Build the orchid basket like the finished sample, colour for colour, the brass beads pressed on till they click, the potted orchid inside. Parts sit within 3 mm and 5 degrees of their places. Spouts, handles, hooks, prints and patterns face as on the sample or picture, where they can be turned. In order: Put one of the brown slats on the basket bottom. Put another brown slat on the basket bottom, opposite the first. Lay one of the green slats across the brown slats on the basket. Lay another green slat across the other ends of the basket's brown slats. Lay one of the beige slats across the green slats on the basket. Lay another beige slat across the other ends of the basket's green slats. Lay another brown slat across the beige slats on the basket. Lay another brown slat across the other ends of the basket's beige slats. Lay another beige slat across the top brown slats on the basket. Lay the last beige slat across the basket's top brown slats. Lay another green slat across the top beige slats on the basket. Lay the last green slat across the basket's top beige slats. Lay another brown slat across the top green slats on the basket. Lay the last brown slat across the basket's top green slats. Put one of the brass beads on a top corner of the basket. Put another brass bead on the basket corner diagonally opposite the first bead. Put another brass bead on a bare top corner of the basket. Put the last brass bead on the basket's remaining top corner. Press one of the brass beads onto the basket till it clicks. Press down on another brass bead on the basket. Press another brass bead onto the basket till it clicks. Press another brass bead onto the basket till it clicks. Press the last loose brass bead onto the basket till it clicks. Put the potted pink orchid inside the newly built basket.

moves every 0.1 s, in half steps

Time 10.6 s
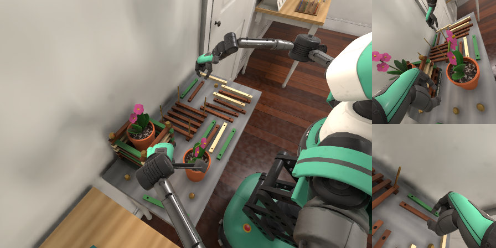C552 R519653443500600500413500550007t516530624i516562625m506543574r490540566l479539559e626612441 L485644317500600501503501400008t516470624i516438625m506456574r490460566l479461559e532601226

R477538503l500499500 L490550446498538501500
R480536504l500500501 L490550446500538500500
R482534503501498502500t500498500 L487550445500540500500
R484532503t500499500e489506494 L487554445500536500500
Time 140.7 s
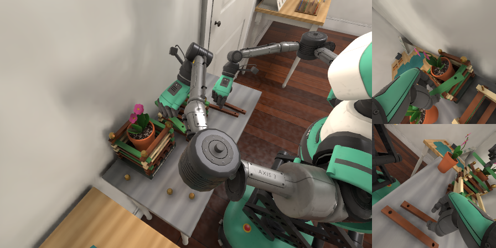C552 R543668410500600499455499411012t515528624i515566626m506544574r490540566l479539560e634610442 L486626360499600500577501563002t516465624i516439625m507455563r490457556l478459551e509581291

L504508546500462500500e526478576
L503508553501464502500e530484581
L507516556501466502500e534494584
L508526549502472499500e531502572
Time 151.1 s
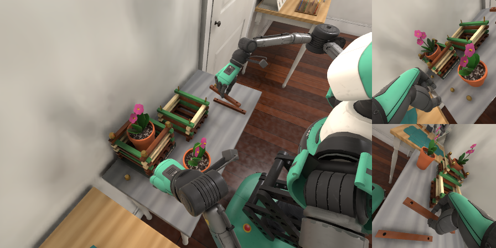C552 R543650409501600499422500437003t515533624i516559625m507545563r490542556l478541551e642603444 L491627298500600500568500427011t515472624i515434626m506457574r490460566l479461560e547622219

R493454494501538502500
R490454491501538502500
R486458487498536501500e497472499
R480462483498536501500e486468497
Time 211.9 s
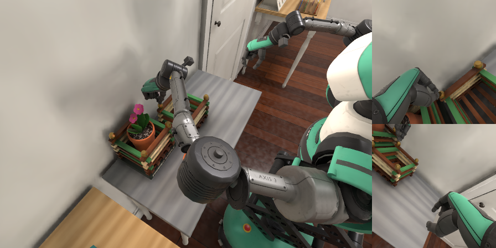C552 R571628432501600499408501540015t515526624i515568626m506543574r490540566l478539560e676597437 L472636386500600500580500440000t514460624i517449626m506456565r490458558l479459553e509582287

L500528500r500501502l500501502
L500530500t501493498i501506498m500500502e497506503
L500530500t502486495i502513495m500500501e502502504
Lt502489496i502512495m500500499r500500499l501500499
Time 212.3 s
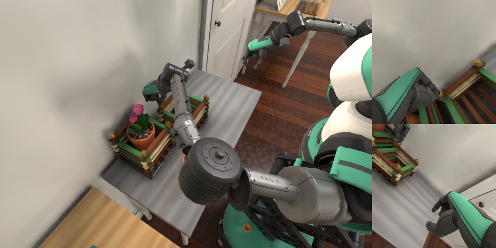C552 R571628432500600500408500540015t515526624i515568626m506543574r490540566l478539560e676597437 L472637386499600501580502440000t514459624i517449626m506456568r490459560l478460554e509582287

L498530501t502493498i501507497m500500499
Li501508497m500501500r500500501l501500500
L497528499m500501502l500500501
L497514499
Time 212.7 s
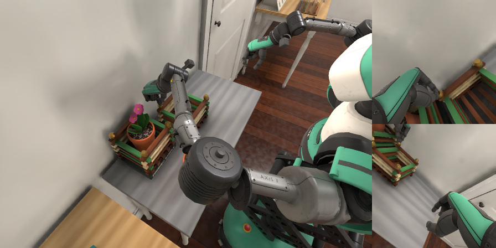C552 R571628432500600500408500540015t515526624i515568626m506543574r490540566l478539560e676597437 L472637386499600501580502440000t513459624i517449625m506456567r490459560l479460554e509582287

L497496499
L503480497
L513468490t502491497i502509497
L538468477t502490497i502511496m500499499
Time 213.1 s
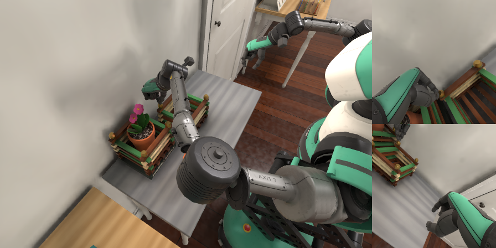C552 R570628432501600499408501540015t515526624i515568626m506543574r490540566l478539560e676597437 L473634386500600500580500440000t514459624i517449625m506457568r490459561l478460555e509581286

L562478463t502489496r500500499
L581490450t502488496i501513495m500499498l500500499e507480445
R500500500 L588498445t502486495i502514494r500499498
L588504445t503485495i503515494m500500498l500499498
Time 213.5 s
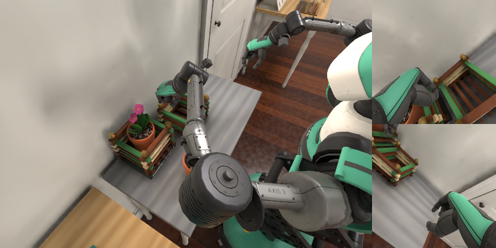C552 R571628432500600499408501540015t515526624i515568626m506543574r490540566l478539560e676597437 L488631376499600501580501440000t513459624i517450625m506456567r490458559l478460554e511577275

L581508450t503484494i503515493r500499498
L559516464t502492497i501508497m500500497r500499497l501499498
L536524478t502497499i501503499r499499498e502502484
L516530491i501503499m500500501r500500501l501500500e499502494
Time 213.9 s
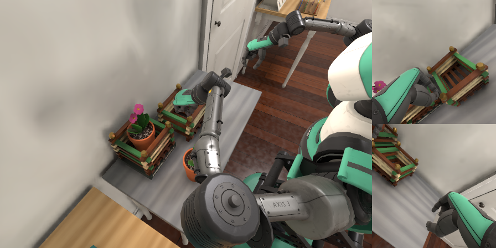C552 R571628432501600500408501540015t515526624i515568626m506543574r490540566l478539560e676597437 L501634369499600501580501440000t513459624i517449625m506455564r490457557l479459552e511578268

L506530498r500501502l500501502
L502530499m500500503r500501503
L502530499t502493498i501507498m500500503r500501502l500501502
L500530500r500501502
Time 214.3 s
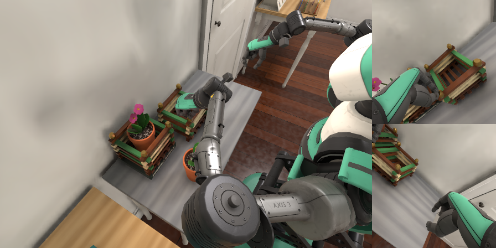C552 R571628432500600500408500540015t515526624i515568626m506543574r490540566l478539560e676597437 L502637368499600501580502440000t513459624i517449626m506456567r490458559l478460554e511579268

L497526499t502493498i501508497l501500501
L497512499
L498496501
L500480504
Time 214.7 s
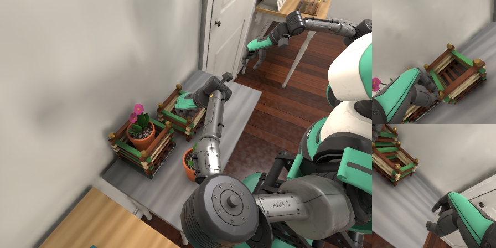C552 R571628432501600499408501540015t515526624i515568626m506543574r490540566l478539560e676597437 L502637369500600500580500440000t513459624i517449625m506456568r490459561l479460555e511579268

L507466510500498500500t503492498m500501501l500500501
L520468526500490500500t503491497i501509497e505474537
L530480544500482500500t502490497i501510497m500500499l500500499e507466562
L537492560500472500500t503489497i502512496r500500499l500500499e510466589
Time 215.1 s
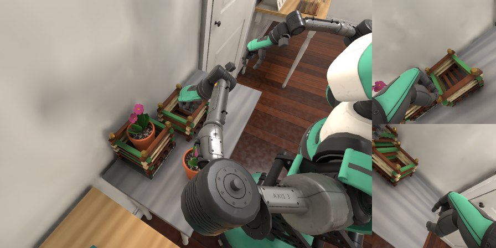C552 R571628432501600500408501540015t515526624i515568626m506543574r490540566l478539560e676597437 L505632372500600500582500443000t513459624i517449625m506457569r490459561l479460555e512574276

L541496570501466502500t503488496i502513495r500499498e516470604
L543498571501462502500t503487496i502513495m500500498l500500499e524476612
L542502569500462500500t502497500i500499500m500500501r500500501l501500500e530486611
L541502565500466500500t502498500i500498501m500501503r500501503l501501502e534490601
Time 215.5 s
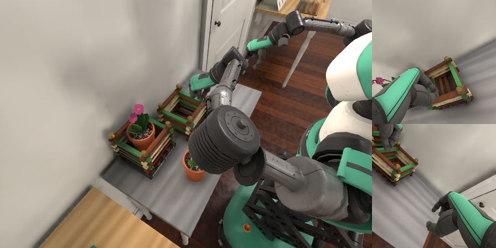C552 R571628432501600500408501540015t515526624i515568626m506543574r490540566l478539560e676597437 L514631388500600500595500469000t513460625i517451625m506456567r490458559l478460554e516569298

L538508558500474500500m500501505r500501505l501501504
L526516541501484502500m500500505l500501504
L517526523t502494498i501502499
L507530510502498499500t502494498i501504499m500499500l500499500
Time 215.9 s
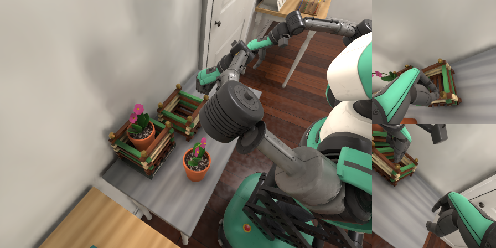C552 R571628432501600500408501540015t515526624i515568626m506543574r490540566l478539560e676597437 L519634397499600500598501482000t513460625i517449626m506457572r490459564l479461558e521570312

L502530504i500503499r500500499l500499499
L499528498500500500500t501497499i499500500m500500499r499500500
L499530498t502490497i501508497r500500499
L497530499t503490497i502509496m500500499r500500499l500500499
